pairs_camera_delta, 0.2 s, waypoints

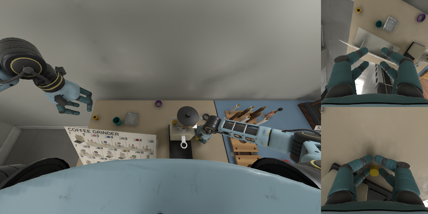R 253 188 769, 0 47 88, 61 70 -37, 3, tips 19 -11 129, 19 7 127, -19 17 130, -19 -18 131. L -299 -1 454, 0 47 88, 94 -30 16, 27, tips 19 22 131, 19 -22 131, -19 -22 131, -19 21 131. Base. Head 0 62. Camera 1524, 0 -47 -88

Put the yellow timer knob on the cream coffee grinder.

R: position x=+0 y=-7 z=-13 rotation rx=+0.2 ry=-0.2 rz=-0.2 grip=-1 thumb thumb_x=+0 thumb_y=+0 thumb_z=+0 index index_x=+0 index_y=+0 index_z=+0 middle middle_x=+0 middle_y=-11 middle_z=-4 ring ring_x=+0 ring_y=+11 ring_z=-4 | L: position x=+0 y=+0 z=+0 rotation rx=-0.2 ry=-0.2 rz=-0.4 grip=-1 thumb thumb_x=+0 thumb_y=+0 thumb_z=+0 index index_x=+0 index_y=+0 index_z=+0 middle middle_x=+0 middle_y=+0 middle_z=+0 ring ring_x=+0 ring_y=-1 ring_z=+0 | base forward=+0 left=+0 turn_left=+0.0 | head pan=-0.1 tilt=+0.0
